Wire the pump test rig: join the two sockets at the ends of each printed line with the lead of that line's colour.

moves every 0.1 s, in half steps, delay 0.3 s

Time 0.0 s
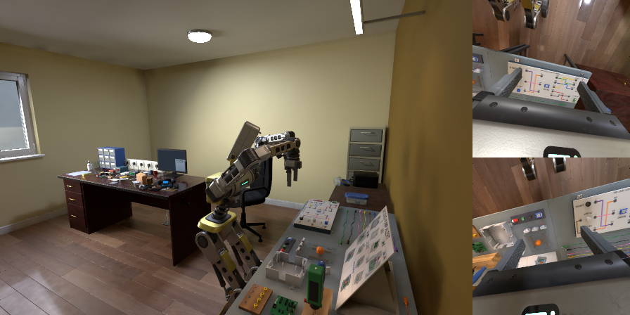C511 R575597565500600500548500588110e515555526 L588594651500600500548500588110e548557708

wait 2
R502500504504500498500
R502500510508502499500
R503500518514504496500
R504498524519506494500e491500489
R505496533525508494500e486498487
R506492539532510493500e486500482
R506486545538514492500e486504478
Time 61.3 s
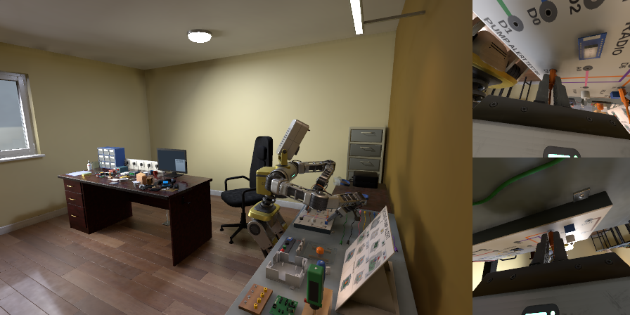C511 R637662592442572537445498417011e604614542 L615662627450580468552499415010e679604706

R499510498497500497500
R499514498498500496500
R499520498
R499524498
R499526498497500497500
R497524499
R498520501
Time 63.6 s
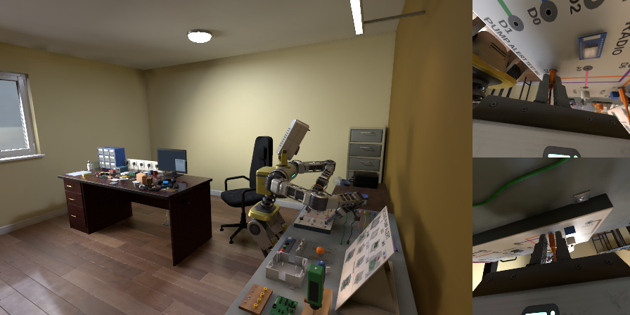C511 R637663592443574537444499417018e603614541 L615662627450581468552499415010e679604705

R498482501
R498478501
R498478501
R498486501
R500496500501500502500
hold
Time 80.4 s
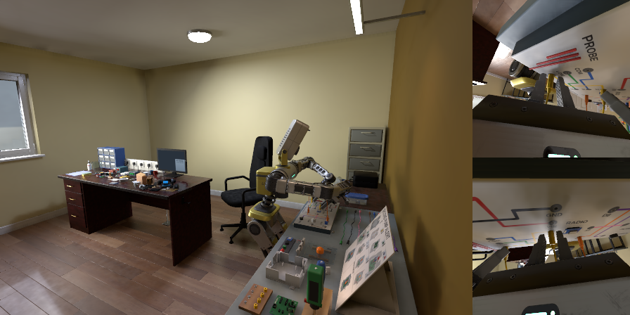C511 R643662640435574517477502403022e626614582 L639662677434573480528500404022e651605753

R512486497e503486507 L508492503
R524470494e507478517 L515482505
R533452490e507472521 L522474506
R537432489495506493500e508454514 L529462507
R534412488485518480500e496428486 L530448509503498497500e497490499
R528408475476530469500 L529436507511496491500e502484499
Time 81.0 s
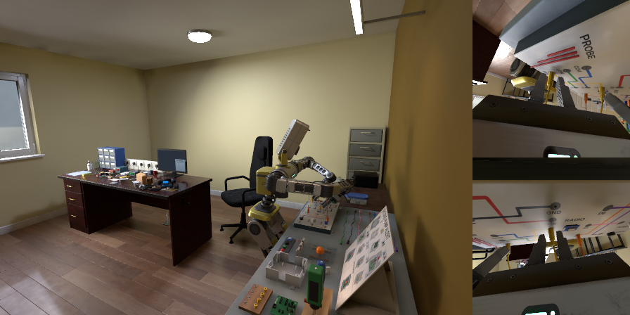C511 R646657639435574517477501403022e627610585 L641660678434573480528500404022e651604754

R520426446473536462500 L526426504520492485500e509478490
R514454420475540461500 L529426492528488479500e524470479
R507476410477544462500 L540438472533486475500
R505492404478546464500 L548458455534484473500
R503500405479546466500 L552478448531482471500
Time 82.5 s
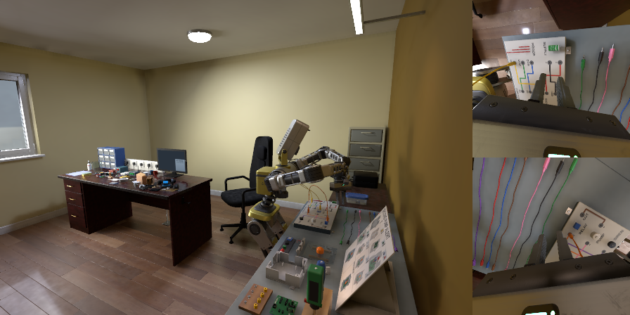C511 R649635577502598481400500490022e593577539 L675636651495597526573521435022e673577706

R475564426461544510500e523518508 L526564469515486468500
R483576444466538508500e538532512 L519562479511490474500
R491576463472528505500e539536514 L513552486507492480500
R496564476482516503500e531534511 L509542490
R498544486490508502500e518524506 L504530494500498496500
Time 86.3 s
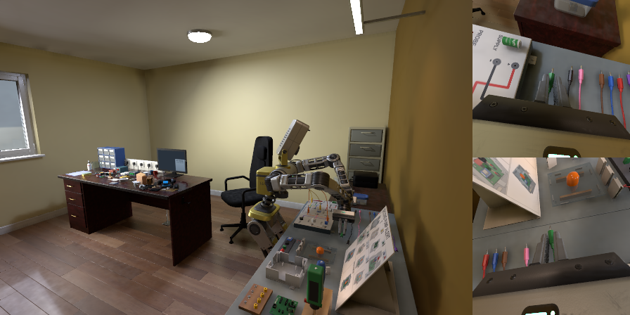C511 R637656545470569435410501543011e603584544 L689660643534572560587500450011e673584672

R503426568547478471500 L470416495464528524500
R497452586547476471500 L457430512465528526500
R491478602547474471500e448504474 L447454529467526529500
R487494612547472473500e458514477 L441478545471526534500e492512619
R484504620549470477500e472524479 L441494551474526537500
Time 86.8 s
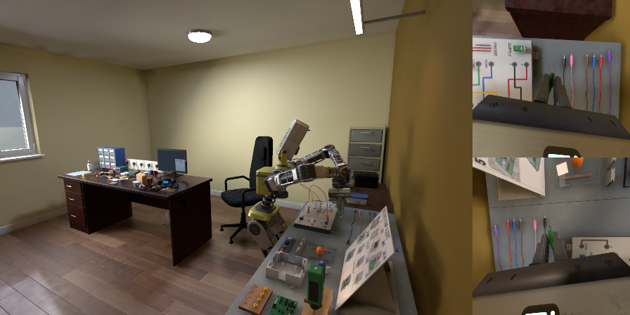C511 R639635562502595467404511527011e582575534 L682637641528592526573498431011e672572697

R481510628549470483500e489528485 L443502550475524539500
R480510632546470491500e513526495 L447508549477522542500
R481508634541468500500e537520506 L449508548479522544500
R482510632538468508500e560522518 L449508548480520545500
R482510632535470516500e575522529 L451508549480520545500
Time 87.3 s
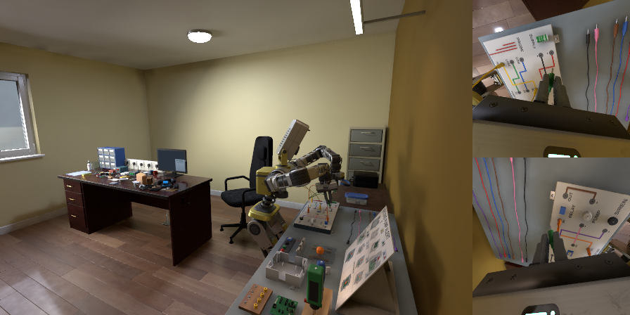C511 R634634594523596514403522507011e577580530 L666635654497600498555500416011e668580727

R482510632531470522500e589526540 L451510549480520545500
R481510630529472522500e592528552 L449514550482520545500
R483522623526474521500 L452530546482518545500
R483538614524478520500 L460550539481516543500
R488558583518484516500 L474564526485510530500
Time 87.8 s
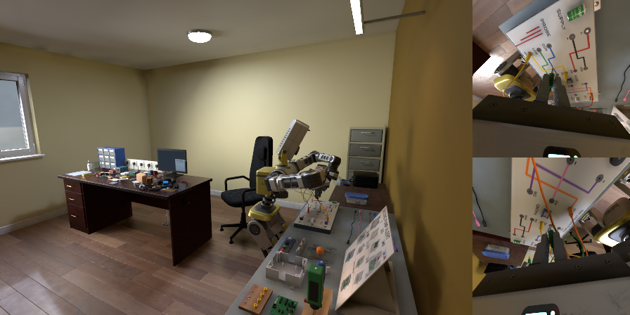C511 R629637630501588547402509484011e598586539 L652637667455588484537503407011e659594745

R493574544511490511500 L488568512494506516500
R496574517e516548513 L496558502498502505500
R500560504e507526506 L500544500
R500534500500500500500e503514501 L501526502
R501512497e498506501 L500510500
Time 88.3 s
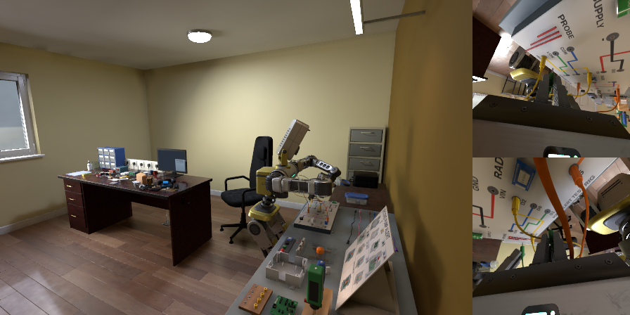C511 R626652649483580557404500472011e611601549 L646653673433572480529500404011e656602749

Le501502497
hold
hold
hold
hold
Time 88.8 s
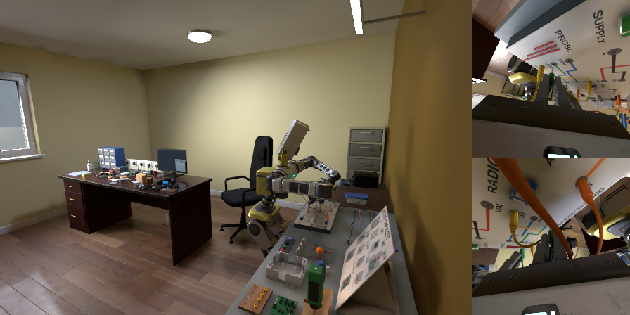C511 R626656649483580558404500472011e612602550 L646656673434572480529500404011e656602749

hold
hold
hold
hold
hold
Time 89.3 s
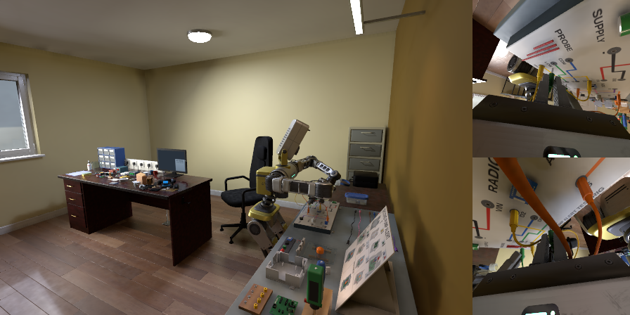C511 R626656648483580557404500472011e612602550 L646656673434572480529500404011e656602749

hold
hold
hold
hold
hold
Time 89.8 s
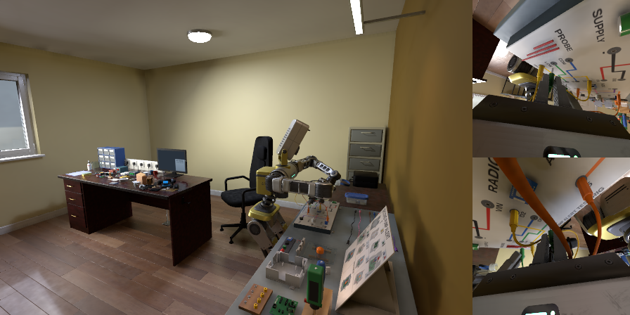C511 R626656648483580557404500472011e612602550 L646656673434572480529500404011e656602749

hold
hold
hold
hold
R500502500 L503504501
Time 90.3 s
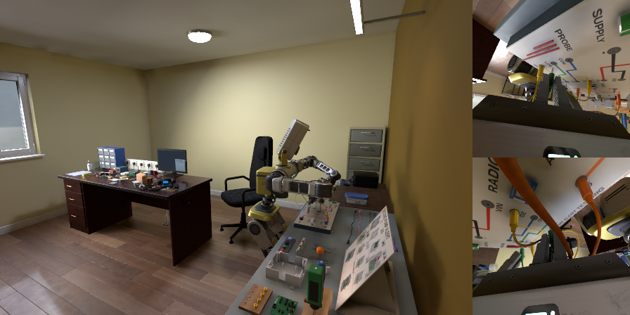C511 R626656648483580557404500472011e612602550 L646656673434572480529500404011e656602749

R499506498501500497500 L504508500
R499508498 L503510501
R499508498 L503510501
R500510500499500498500 L501510502
R502512499 L500510500
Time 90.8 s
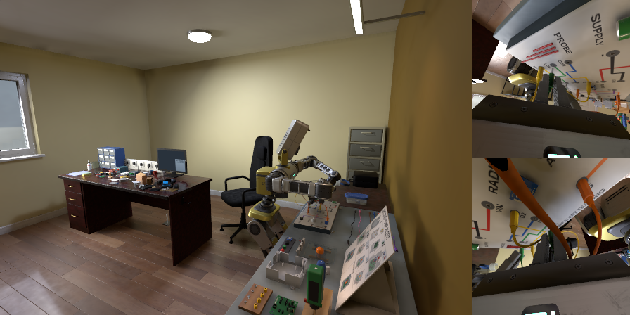C511 R626657648484580558404501472011e611603549 L646658673434572480529500404011e656603749

R500512500 L500510500
R500512500 L500512500
R500514500 L500514500
R500518500 L502514499
R500518500 L502514499501500497500
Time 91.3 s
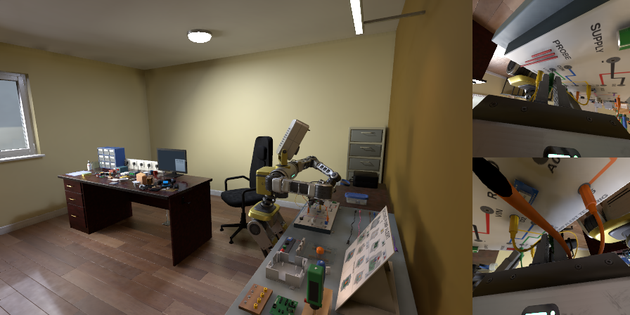C511 R626659648485580558404502472011e611604549 L646660673434572480529500404011e657603749

R499520498 L501516502
R501524497 L503516501499500498500
R501526497 L502518499
R501524497
hold
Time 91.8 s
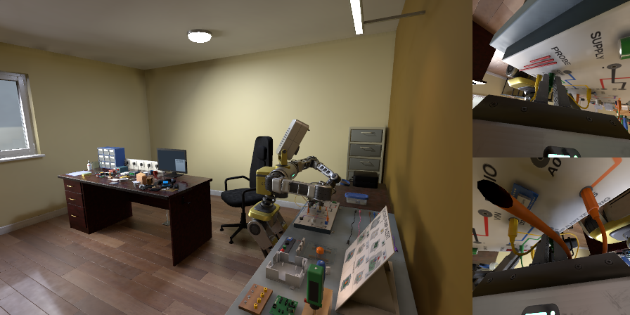C511 R626661648485579560404503472011e611606549 L646662673434572480528500404011e657603748

R501514497 L503510501
R501508497 L503506501
R501504497 L502502499
R501500497 L502498499
hold
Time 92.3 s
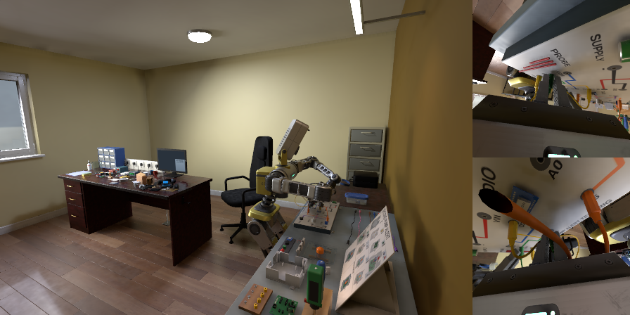C511 R626662648485579559404502472011e611606549 L646663673433572480528499404011e657604748

hold
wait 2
R501500497500500500510
R501500497500500500507
hold
hold
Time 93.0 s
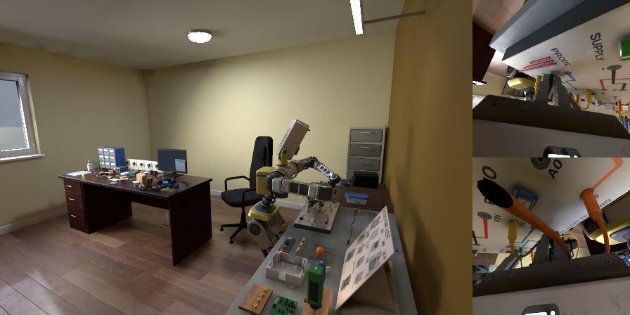C511 R626662648485580558404502472011e611606549 L646663673434573480528500404011e657604748

hold
hold
R500496500
R499490503
R497484503
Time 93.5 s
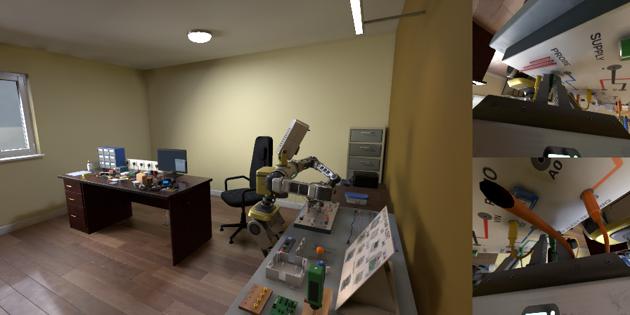C511 R626662648485580558404502472018e611606549 L646663673434573481528500404011e657604748

R499482503501498502500
R499484503
R499492503
hold
hold
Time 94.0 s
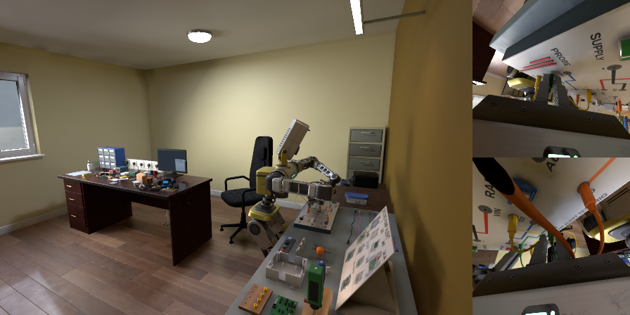C511 R626658649483580558404501471018e612604549 L646663673434573481528500404011e657604748

R502500499500500500482
hold
hold
hold
hold
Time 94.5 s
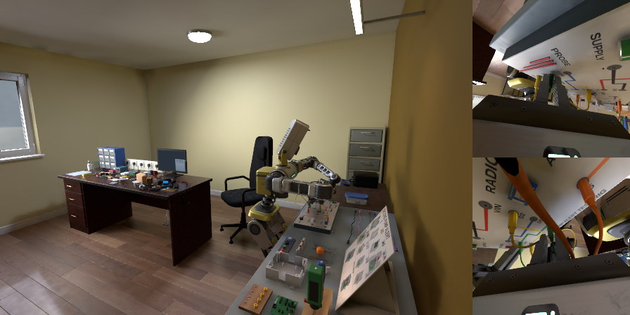C511 R626657649483580558404501471006e612604549 L646663673434573481528500404011e657604748

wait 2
R500502500503500503500
R501502497507500506500
R501504497506500504500
R502510499
R500514500
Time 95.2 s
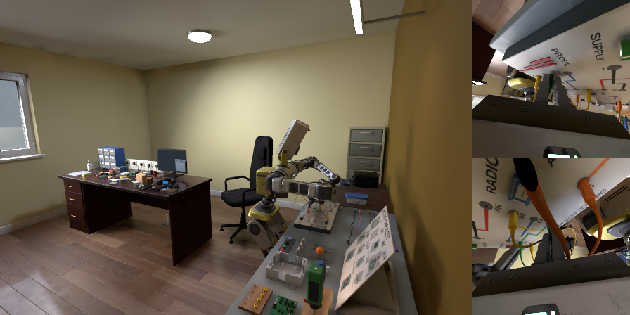C511 R626657648481577561404500471006e611606549 L646663673434573481528500404011e657604748

R501520497
R500524496
R500528496
R500528496
R500528496
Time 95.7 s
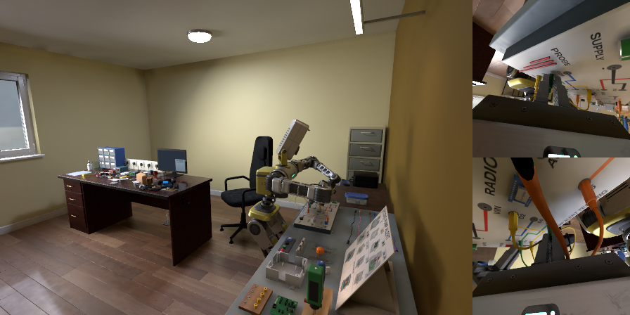C511 R626658648481576562404501471006e610608548 L646663673434573481528500404011e657603748

R498530496
R497532497
R497532499
R498532501
R500532500
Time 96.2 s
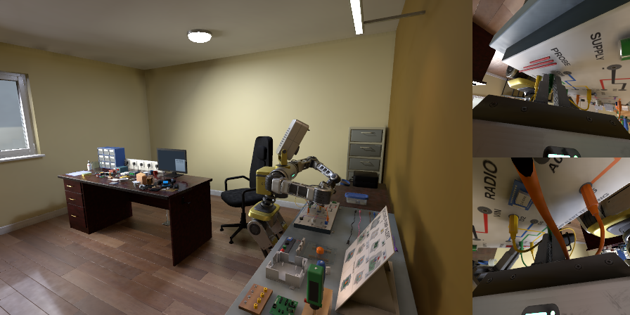C511 R626658648482575564404501471006e609609547 L646663673434573481528500404011e657603748

R503532501
R504532498
hold
R501532497
R501530497
R499526498
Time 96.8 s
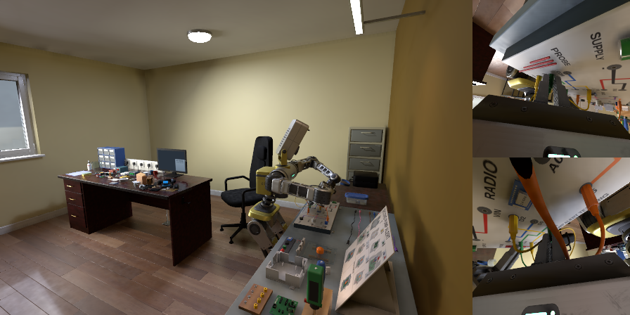C511 R626658648481575563404501470006e610609547 L646663673435573481528500404011e657604748

R499522498
R500516500e508490508
R500512500e507488506
R500506500e508488508
R500504500 Le498496501
R499502503
hold
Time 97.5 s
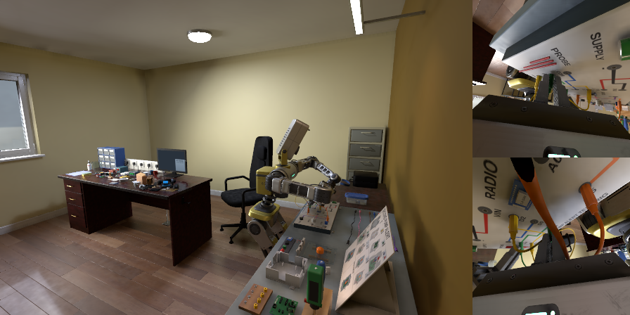C511 R626658648481576562404500471006e610607548 L646663673434573481528500404011e657604748

hold
R500500500 L500500500500500500500
hold
hold
hold
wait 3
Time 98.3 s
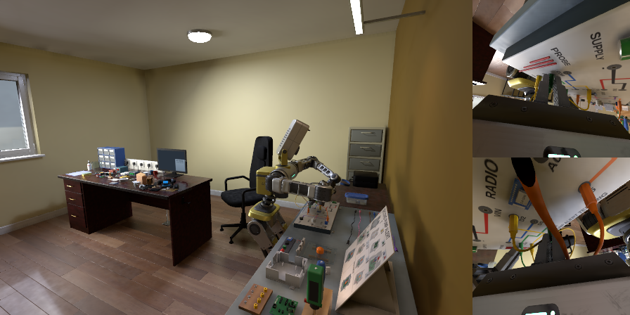C511 R626658648482577561404500471006e611605548 L646663673434573481528500404011e657603748

hold
hold
R500500500500500500516 L500500500500500500511
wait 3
R501496497 L503498501
R504486490 L510488504
R507472480 L520476507
R509452470 L527464508
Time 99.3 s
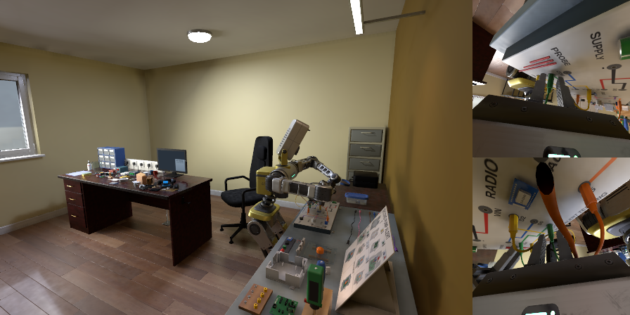C511 R626658648481577561404500471022e611605548 L646663673434573481528500404022e657603748

R511432465499502498500 L532450508501498497500
R511412465493508490500e471434478 L533432510503496488500
R520408459486516482500 L535420505506492478500
R544424440484520477500 L542418491509488466500
R568452419483522475500 L554430475512484458500
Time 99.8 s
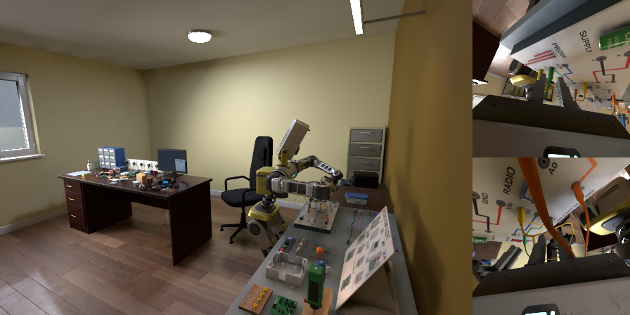C511 R629643640486579560404503474022e605597543 L654650675438576480530500405022e655601750

R581480405480524474500e458470477 L569454458514482455500
R586498400477526473500e464474483 L578478447513482453500e534458453
R586506400475526476500e474480489 L581494440513480453500e537456445
R580508396472526481500e482484494 L582500437513480453500e538458436
R570508390471526488500e488484498 L586502435515478454500e540458424
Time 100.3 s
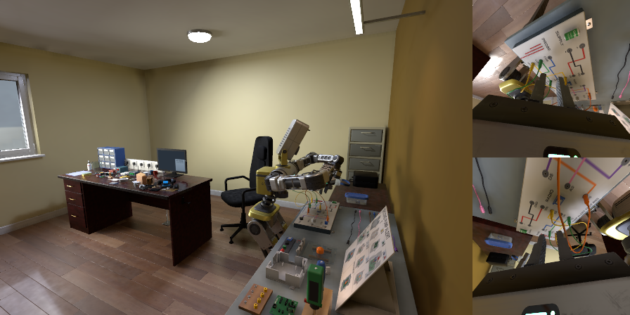C511 R644631621514588546403521490022e594585537 L668635669469594483541497409022e660592744

R559508384468526496500e494482502 L587502435519476457500e539458412
R545508376464526507500e501480508 L587504433519476464500e537462397
R535508372461526515500e512480517 L587504435522478469500e533470388
R529508370457526521500e524480527 L586504435523478473500e525478381
R526508372455526526500e539482536 L584510436524478479500e518488373
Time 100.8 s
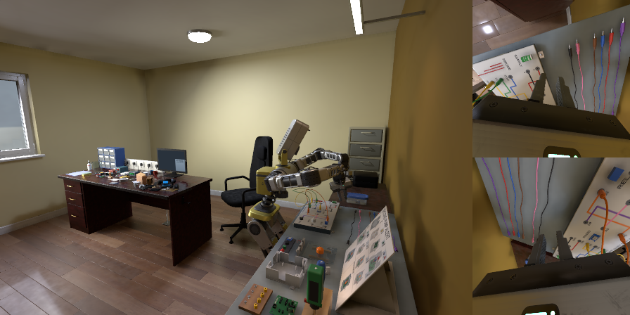C511 R663633591531594515405531506022e591580537 L691635652512599496556490418022e670581722

R525512374454524530500e552492545 L581524440524480485500e513504368
R526526382455524532500e566508552 L575540446525480487500
R525552396455522532500e574532557 L561562454524482490500
R523572416458518529500e575552559 L548574464520484491500
R518580445466514523500e567562556 L534576477517488493500
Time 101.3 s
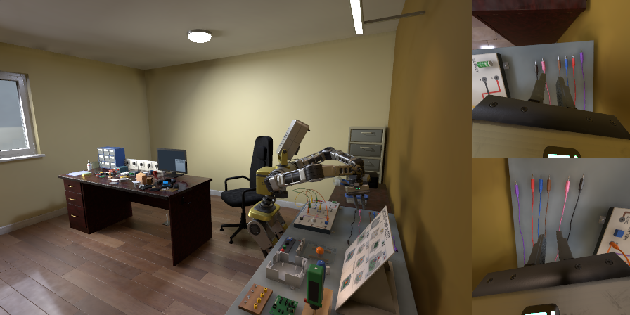C511 R671636556508596472403514520022e602578546 L713638634530593522570494429022e675580687

R513576469475510517500e552560550 L521568487511492495500
R510564483485506511500 L514556492507496497500
R507546491492502506500 L509538496
R502524495 L504520498
L502506499500500500500
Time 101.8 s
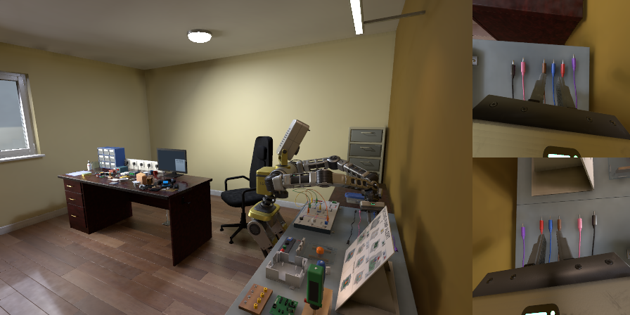C511 R676654539482581445405501532022e617592560 L723655627532586539578500438022e673593667

hold
hold
R499512492492500501500 L505512507507500495500
R495524483484500504500 L512524512513500490500
R492534475482502508500 L515532515518498486500
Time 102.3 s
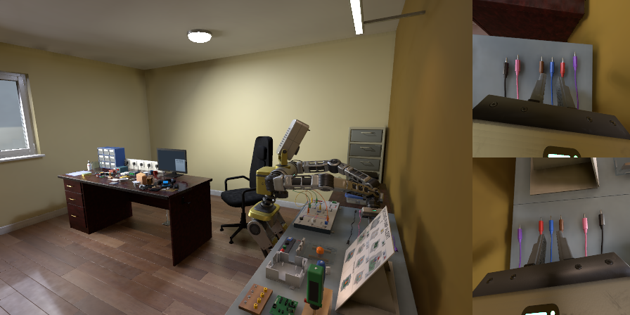C511 R676658538480580443405500533022e618595561 L724659626532586540578500438022e673595666

R491534473477502508500e507544512 L519534518520498485500
R490534476477500508500 L516532517518500486500
R491530480481500506500 L513530516514500487500
R496520484484500504500 L510522513511500491500
R497516488489500505500e502530510 L506516508508500494500
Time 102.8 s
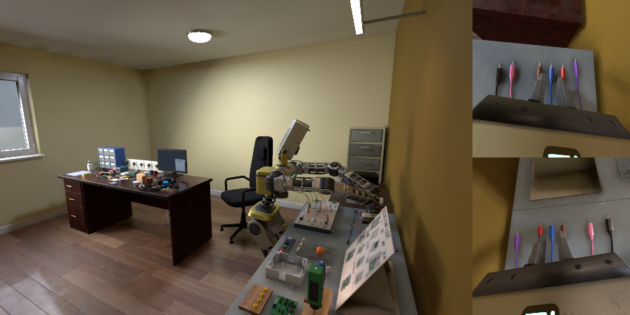C511 R674667532475567430406500533022e621604564 L728667630541574553579500439022e671603660

R497512493e499522503 L502510506505500496500e501516497
hold
hold
hold
R500500500
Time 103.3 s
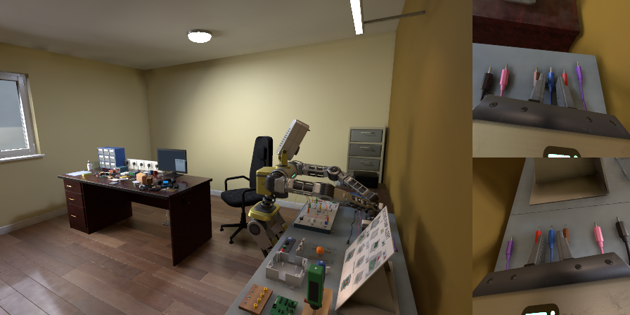C511 R673670529473560425406500534022e622610566 L730670633545568558579500439022e670608658

hold
hold
R500500500500500500478 L500500500500500500478
hold
hold
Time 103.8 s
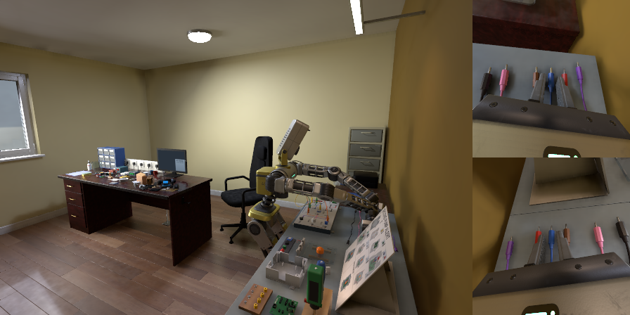C511 R673670529473560425406500534022e621610566 L730670633545568558579500439022e670607659

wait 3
R500498500 L499498498
R502486504 L498490496
R503470507 L498478494
R507452512502500495500 L494462492496502502500
R510434518507498491500 L492448486490504507500
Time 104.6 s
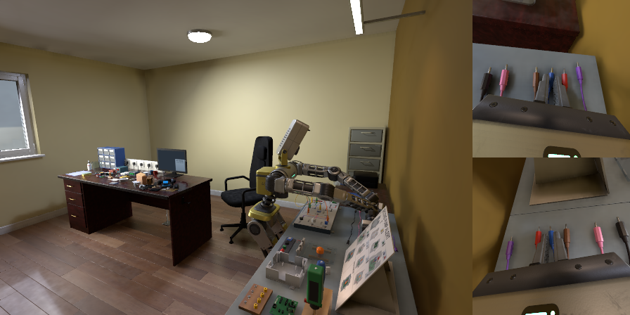C511 R673670529473560425406500533010e621609566 L730670632545568558579500439011e670607658

R512414523511496485500 L490434482479506511500
R513402529514494477500 L490424481469510515500
R507398543518494471500e462414462 L487416479462516518500
R500406556522492469500e456418464 L481414482457518521500
R484432579523492468500 L468420492455518521500
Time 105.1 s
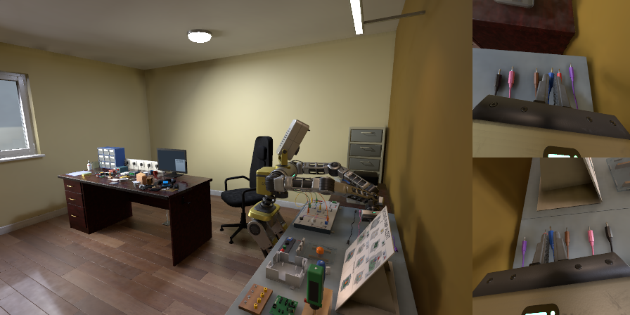C511 R676652534481566428405507531010e617594559 L728657629543577548577497436011e673595667

R470460598525492468500 L456434504457520521500e509462607
R459484609530494468500 L441454521457522521500e504478622
R453500614532494469500 L430474534457522522500
R452508616536494472500 L422492546459522526500
R452508616539494475500 L418502552462524529500
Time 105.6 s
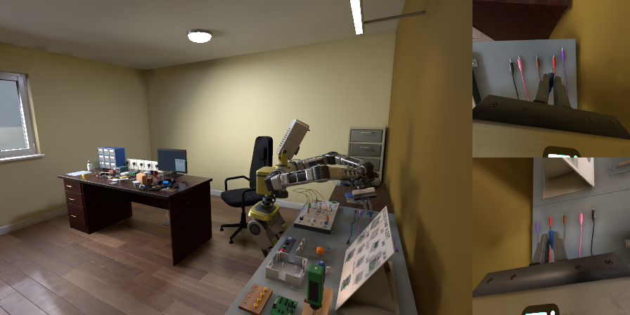C511 R671633557512583446410532529010e604578548 L717635628530595501565481426011e676582695

R450508617543496479500e477508477 L415508556468524531500
R451510619548496484500e484510483 L410510558474526535500
R451510621550494490500 L407510561482528538500
R450510621552494495500 L405510562489528541500
R448510622552494500500 L403512563497528545500e472518547
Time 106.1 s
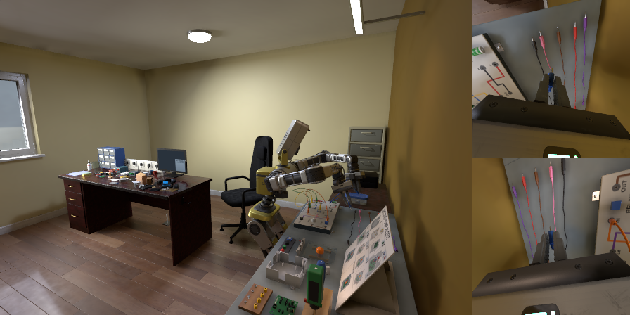C511 R659634586533591476416540537010e597579541 L697634640505595468555470422011e670592728

R448508622551494502500 L403512563504528544500
R448508622551494507500 L404512565507528543500
R450512621549494507500 L406520564510528544500
R452526616546494506500e531544517 L417538555510524539500
R457542603540496507500e534556518 L434556545510520533500
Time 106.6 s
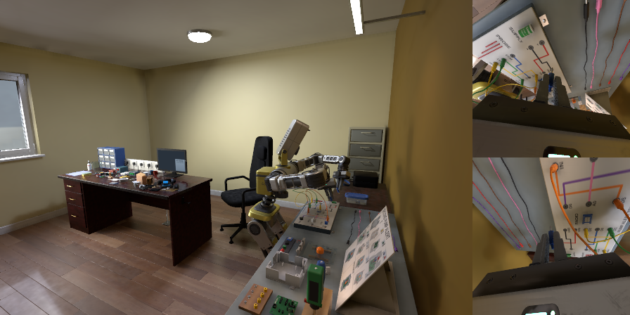C511 R644636618536591520415523548010e599588540 L671636657462586466543484411011e662598742

R469562570528496505500e526568515 L460566528505512522500
R483576538517496504500 L481568512502506510500
R493570514 L493558505502502504500
R499552503503500501500 L500542500
R500528500 L502524499
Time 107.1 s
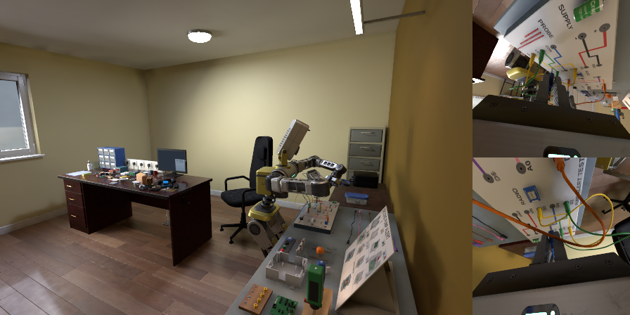C511 R633649644529580552412501548010e607603544 L654650668434573480528499404011e660604745

hold
hold
hold
hold
hold
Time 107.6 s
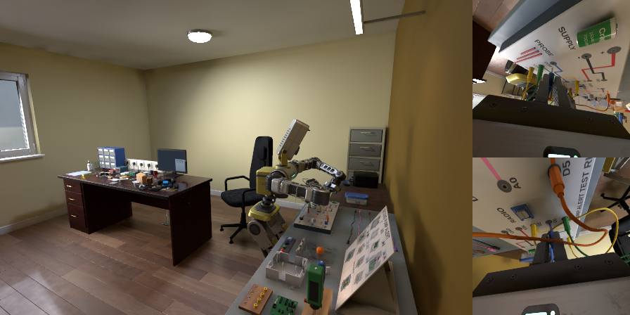C511 R633656644529580553412500548010e606608544 L654656668434572480528500404011e661605744

hold
hold
hold
hold
hold
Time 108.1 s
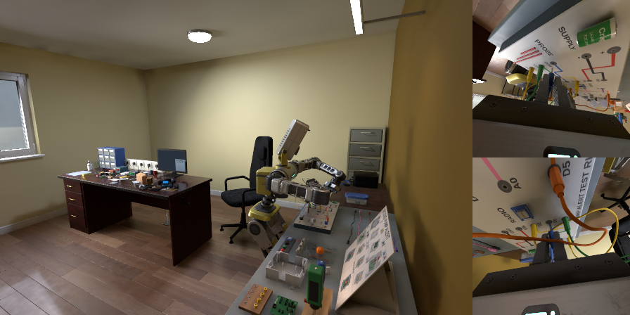C511 R633656644529580553412500548010e606608544 L654656668434572480528500404011e661605744

hold
R500502500
R502506499499500498500 L501504502497500499500
R501508497498500496500 L502508504494500501500
R499508498498500496500 L501510502
R499510498 L500510500496500502500
R500512500 L500510500
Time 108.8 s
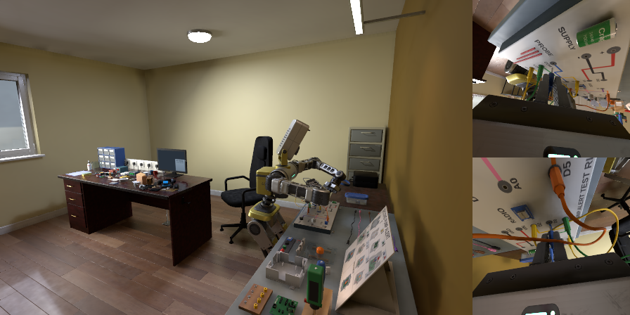C511 R633657644530579553412501548010e606609544 L654657669434572479528498404011e660605745

R500512500 L500512500500500500500
R500510500 L500512500
R502512499 L500512500
R502516499 L501514502
R501516497 L500514500
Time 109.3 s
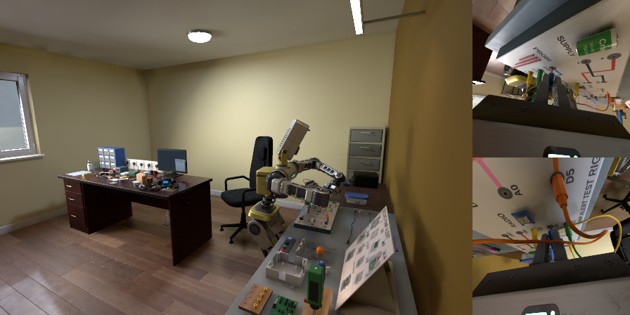C511 R633659644531579553412502548010e606611544 L654660669433571478528497404011e660606745

R501516497 L500516500
R501520497 L501518502
R501522497 L501518502
R502520499 L500518500
hold
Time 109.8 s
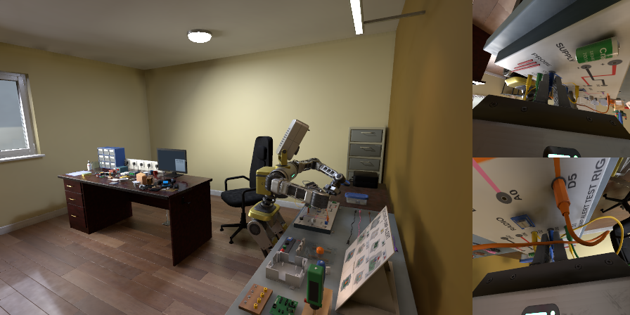C511 R633661644531578554412502547010e605613543 L654662669433571478528497404011e660607745

hold
R502514499 L501512502
R502508499 L500508500
R502504499 L500504500
R502500499 L500502500
